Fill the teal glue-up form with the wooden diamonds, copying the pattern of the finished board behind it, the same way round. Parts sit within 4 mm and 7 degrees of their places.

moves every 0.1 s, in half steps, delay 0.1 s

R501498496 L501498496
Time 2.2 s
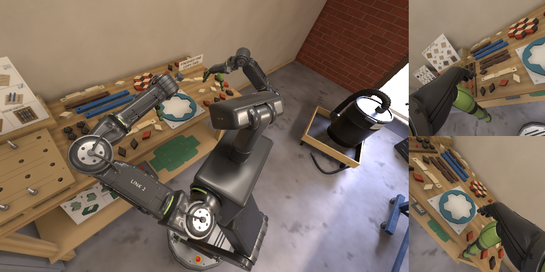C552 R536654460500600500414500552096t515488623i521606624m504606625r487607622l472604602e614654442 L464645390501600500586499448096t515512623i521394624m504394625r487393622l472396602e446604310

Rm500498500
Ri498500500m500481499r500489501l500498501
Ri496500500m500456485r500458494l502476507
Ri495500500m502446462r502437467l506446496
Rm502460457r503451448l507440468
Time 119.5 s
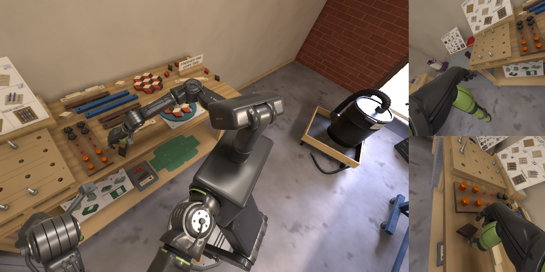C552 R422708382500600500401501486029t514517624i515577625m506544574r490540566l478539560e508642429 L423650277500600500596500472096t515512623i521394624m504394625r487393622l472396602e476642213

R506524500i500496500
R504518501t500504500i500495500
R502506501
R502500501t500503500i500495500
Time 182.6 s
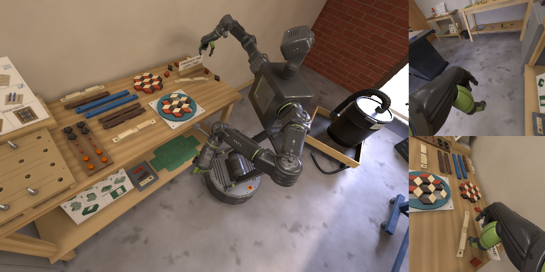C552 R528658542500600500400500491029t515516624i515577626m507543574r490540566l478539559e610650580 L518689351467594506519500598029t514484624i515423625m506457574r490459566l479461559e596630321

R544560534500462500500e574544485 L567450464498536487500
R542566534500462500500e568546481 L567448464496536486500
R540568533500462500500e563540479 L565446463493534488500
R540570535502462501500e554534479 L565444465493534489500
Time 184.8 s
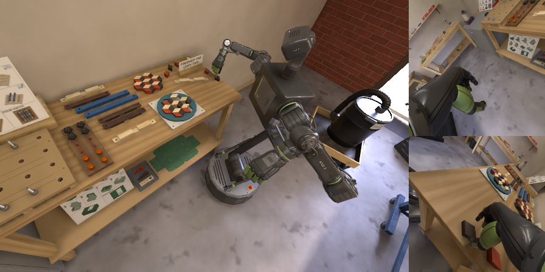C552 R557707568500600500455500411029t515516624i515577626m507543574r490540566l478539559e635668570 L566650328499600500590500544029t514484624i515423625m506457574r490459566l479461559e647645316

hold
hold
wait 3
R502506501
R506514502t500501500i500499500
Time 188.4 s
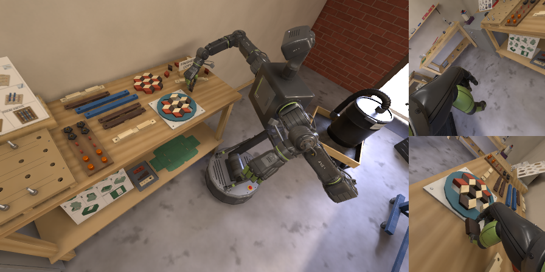C552 R503702509501600500433501425018t515525624i515569625m507545563r490543556l478541551e573637573 L565651328500600500590500544029t514484624i515423625m506457574r490459566l479461559e647645316

R433498432499510502500
R446498444499508502500
R460498459499508502500
R475500473499506502500
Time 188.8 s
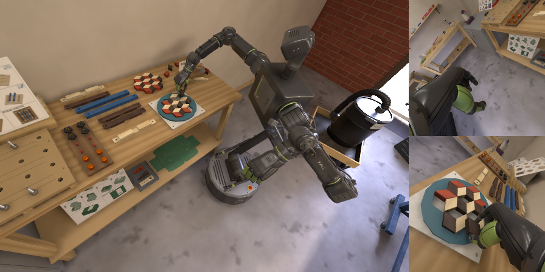C552 R490702495501600500429501430018t515525624i515569625m507545563r490543556l478541551e557633563 L565651327500600500590500544029t514484624i515423625m506456574r490459566l479461559e647645316

R489500488
hold
R501498502
hold
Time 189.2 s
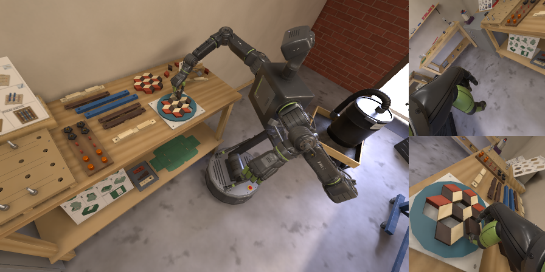C552 R488702492500600500427500431018t515525624i515569625m507545563r490543556l478541551e556633562 L565651328500600500590500544029t514484624i515423625m506457574r490459566l479461559e647645316

hold
hold
R503498503
R505498504
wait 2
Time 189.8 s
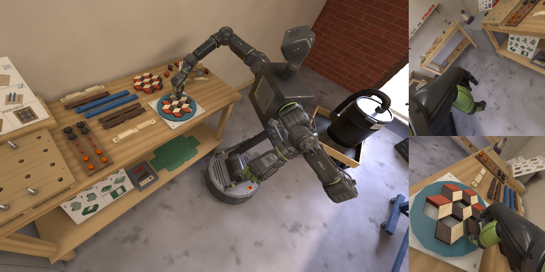C552 R488702492500600500427500431018t515525624i515569625m507545563r490543556l478541551e556633562 L565651328500600500590500544029t514484624i515423625m506457574r490459566l479461559e647645316

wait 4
R504500501500502500500
R505504504
R505508504499502502500
R504512501
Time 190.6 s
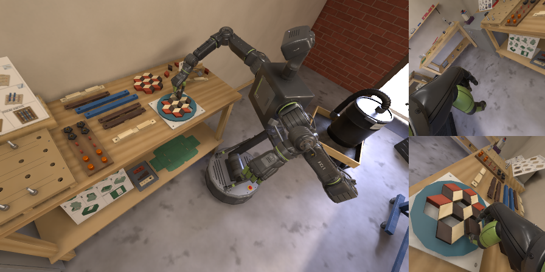C552 R488703493500600500427500432018t515525624i515569625m507545563r490543556l478541551e556633563 L565651328500600500590500544029t514484624i515423625m506456574r490459566l479461559e647645316

R502516501
R500516500
R501516498
R502518501
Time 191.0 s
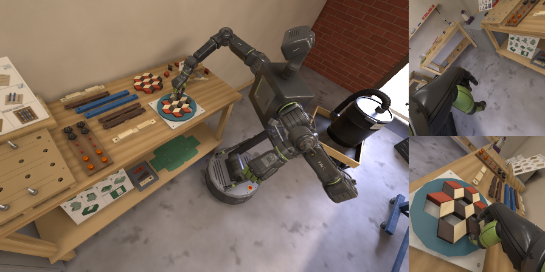C552 R488706493500600499426499432018t515525624i515569625m507545563r490543556l478541551e556634562 L565651328500600500590500544029t514484624i515423625m506457574r490459566l479461559e647645316

R501516502
R501512502
R501506502
hold
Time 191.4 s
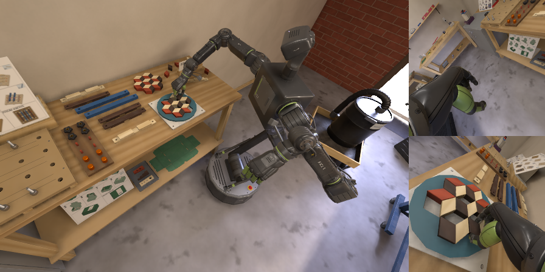C552 R488710493500600499426499432018t515525624i515569625m507545563r490543556l478541551e555635562 L565651328500600500590500544029t514484624i515423625m506456574r490459566l479461559e647645316

R502498501
hold
Rt500510498i501490498
Rt500503499i500497499
Rt500499500i500501500
Rt500497500i500503500
Rt500495500i500505500
Rt500492500i500508500m500499505r500498504l500500503
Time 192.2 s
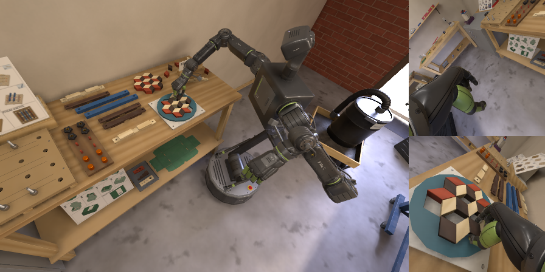C552 R488710493500600499426499432023t515521624i515572625m507545563r490543556l478541551e555635562 L565651328500600500590500544029t514484624i515423625m506457574r490459566l479461559e647645316

Rt500495500i500505500m500498507r500499504l500499503
Rm500498507r500498507l501498506
Rm500500506r500500504
Rr500501503l500500503
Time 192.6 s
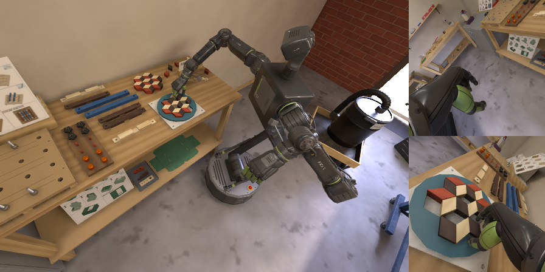C552 R488710493500600499426499432029t515516624i515577625m507543571r490541563l478539557e555635562 L565651328500600500590500544029t514484624i515423625m506457574r490459566l479461559e647645316

Rm499500503r500500502l500500502
hold
R502496501m500500501
R502484501r500499501l501500501
R499472502e504484501
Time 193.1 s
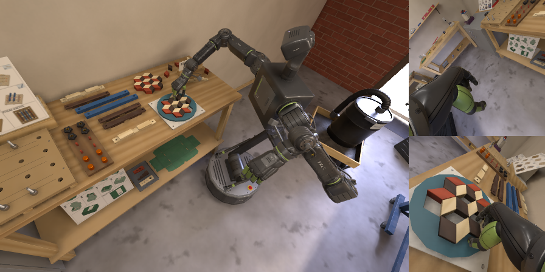C552 R488710493500600499426499432029t515516624i515577625m506543574r490541564l478539559e555635562 L565651328500600500590500544029t514484624i515423625m506457574r490459566l479461559e647645316

R496466507500504500500r500499501
R490466514500508500500r500500501
R476478530500512500500
R460492549500514500500
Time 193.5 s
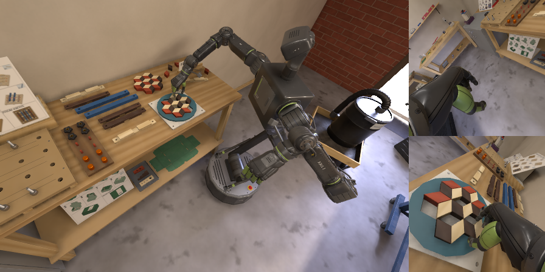C552 R487703495500600499424499435029t515516624i515577625m506544574r490540566l479539560e556633562 L565651328500600500590500544029t514484624i515423625m506457574r490459566l479461559e647645316

R449500566500516500500
R443498579500518500500
R444498588502518501500
R449498591502518501500e498506499
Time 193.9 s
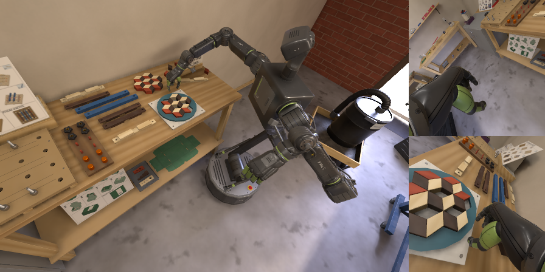C552 R475703509500600499416500445029t515516624i515577625m506544574r490540566l479539560e556635563 L565651328500600500590500544029t514484624i515423625m506457574r490459566l479461559e647645316

R455498595500518500500e498506499
R460496597500516500500e498508499
R468498599502516501500e500506500
R474496601501518502500
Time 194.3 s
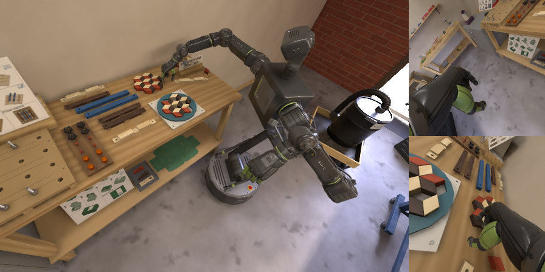C552 R465703529500600499410500456029t515516624i515577625m506544574r490540566l479539560e556636563 L565651328500600500590500544029t514484624i515423625m506456574r490459566l479461559e647645316

R481498603502518501500
R490498603500518500500
R496496603500518500500
R502496605502518501500
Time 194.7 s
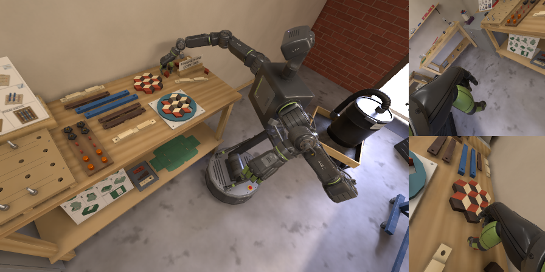C552 R461703551500600499405500469029t515516624i515577625m506544574r490540566l479539560e557639563 L565651328500600500590500544029t514484624i515423625m506457574r490459566l479461559e647645316

R507496602502516501500
R513498602502516501500e499508502
R516504591500518500500e499506502
R515510574502516501500e501510498
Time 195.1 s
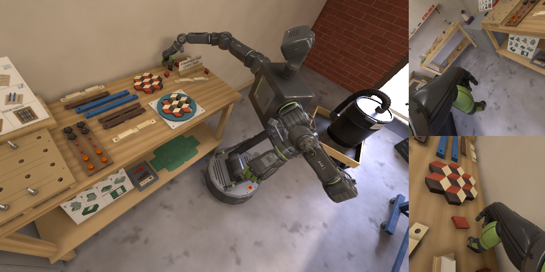C552 R462703571500600500402500479029t515516624i515577625m506544574r490540566l479539560e557641563 L565651328500600500590500544029t514484624i515423625m506457574r490459566l479461559e647645316

R513514552502514501500e502510501
R510510535500512500500
R507506517
hold
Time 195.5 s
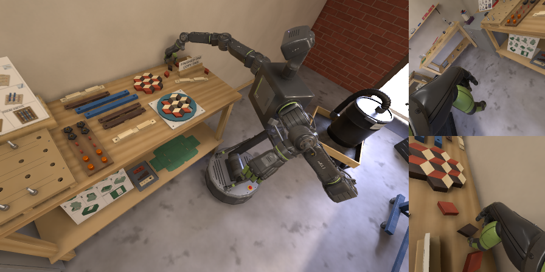C552 R464706584500600500400500490029t515516624i515577625m506544574r490540566l479539560e557643563 L565651328500600500590500544029t514484624i515423625m506456574r490459566l479461559e647645316

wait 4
R501496498
hold
hold
hold
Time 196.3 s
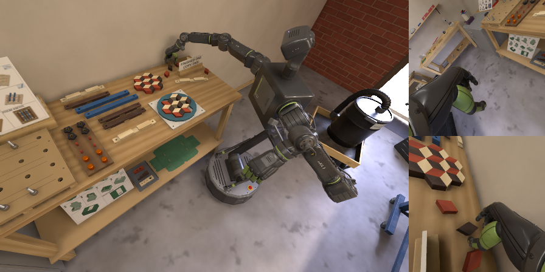C552 R464706584500600500400500491029t515516624i515577625m506544574r490540566l479539560e557643563 L565651328500600500590500544029t514484624i515423625m506457574r490459566l479461559e647645316

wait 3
R500508494
R497518491t500504501i500497500
R498524493t500504500i500495499
R501524498501500502500t500504500i500495500
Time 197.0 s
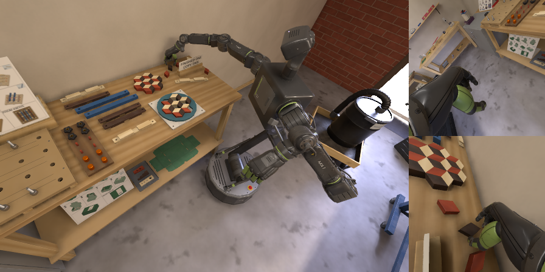C552 R463710583501600500400501491025t515519625i515575625m506544574r490540566l479539560e556645562 L565651328500600500590500544029t514484624i515423625m506456574r490459566l479461559e647645316

R502516501t500505500i500495500
R502508501500500500500
Rt500504500i500495500
Rt500501500
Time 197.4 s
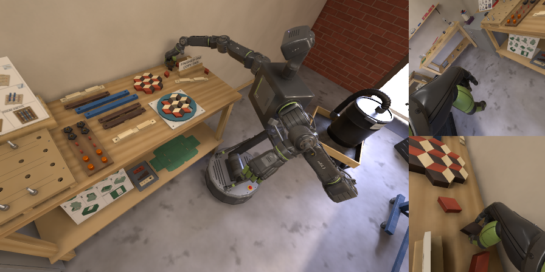C552 R463713583500600500400500491019t515523625i515570625m506544574r490540566l479539560e555646562 L565651328500600500590500544029t514484624i515423625m506457574r490459566l479461559e647645316

Rt500504499i500496499
Rt501509498i501492498m500500497r500500497l500500498
R502496499t501513497i502488497
R502484499m500500497r500500497l501500497
R502468499t501513497i502488497m500500497r500500497
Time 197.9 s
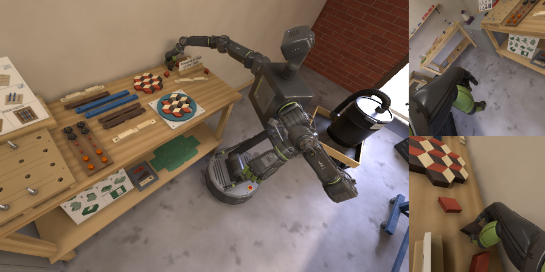C552 R463712583500600500400500490017t515524624i516569625m507544571r490540563l479539557e556646562 L565651328500600500590500544029t514484624i515423625m506456574r490459566l479461559e647645316

R502454492500502500500i501488497m500500497l501501498
R502446480500504500500m500500497r500500497l500500498
R500452458499506502500m500500497l500500498
R501468435500508500500m500500497r500501497l500500498e523468513
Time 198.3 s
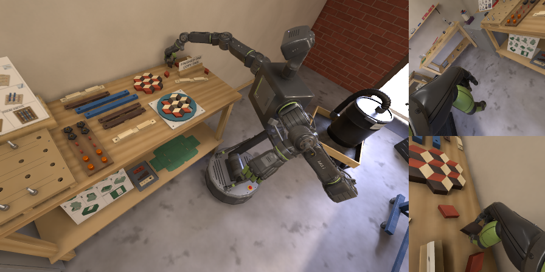C552 R463702578500600500400500493017t515525624i515569625m507544567r490540560l479540555e560640566 L565651328500600500590500544029t514484624i515423625m506456574r490459566l479461559e647645316

R501482413500508500500e518468510
R505492399498510499500m500500497r500501498l500501498e510480507
R510498392498510499500e509490505
R512500393500508500500
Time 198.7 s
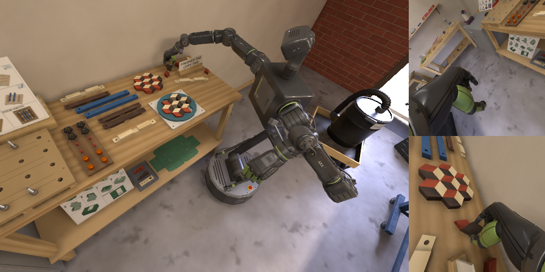C552 R464700558500600500400500500017t515525624i515569625m507544564r490541557l478541552e563635567 L565651328500600500590500544029t514484624i515423625m506457574r490459566l479461559e647645316

R515498394500508500500m500501499r500501499l500501499
R520496393498510499500
R526496395498510501500
R529496396498508501500r499501499
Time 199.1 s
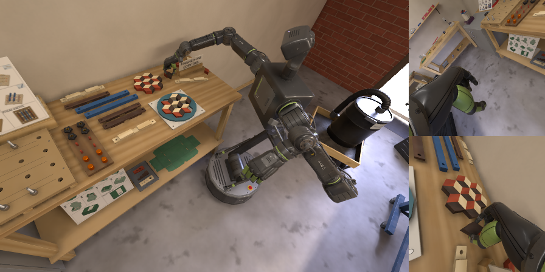C552 R468700538500600500400500505017t515525624i515569625m507545563r490542557l478542552e562634566 L565651328500600500590500544029t514484624i515423625m506457574r490459566l479461559e647645316

R533498399498508499500e478488483
R538500401500510500500e472486477
R542498402500510500500e473486477
R546498403498508499500e469490472
